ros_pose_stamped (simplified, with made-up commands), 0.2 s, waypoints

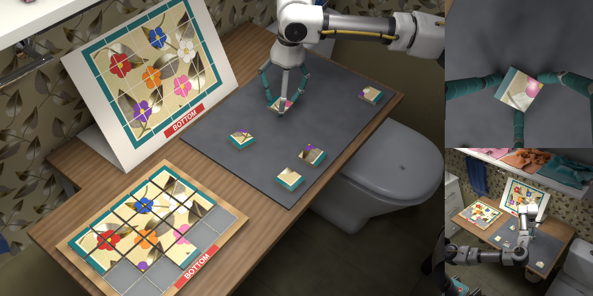R 575 -471 20, 0 0 -100, -100 5 0, 57, tips 0 -32 200, 31 18 200, -32 18 200. Base. Camera 204 388 859, 36 -56 -74, -84 -55 1
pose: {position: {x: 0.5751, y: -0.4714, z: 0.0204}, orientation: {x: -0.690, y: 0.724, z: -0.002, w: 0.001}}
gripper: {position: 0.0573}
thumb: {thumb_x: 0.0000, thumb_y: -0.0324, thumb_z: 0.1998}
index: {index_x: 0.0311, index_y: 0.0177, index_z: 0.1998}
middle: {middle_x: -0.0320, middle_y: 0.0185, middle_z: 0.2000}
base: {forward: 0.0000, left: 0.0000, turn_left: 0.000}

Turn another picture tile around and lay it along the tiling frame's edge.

pose: {position: {x: 0.5755, y: -0.4721, z: 0.0190}, orientation: {x: -0.690, y: 0.724, z: 0.000, w: 0.001}}
gripper: {position: 0.0399}
thumb: {thumb_x: 0.0000, thumb_y: -0.0259, thumb_z: 0.1987}
index: {index_x: 0.0225, index_y: 0.0124, index_z: 0.1978}
middle: {middle_x: -0.0229, middle_y: 0.0136, middle_z: 0.1981}
base: {forward: 0.0000, left: 0.0003, turn_left: 0.000}
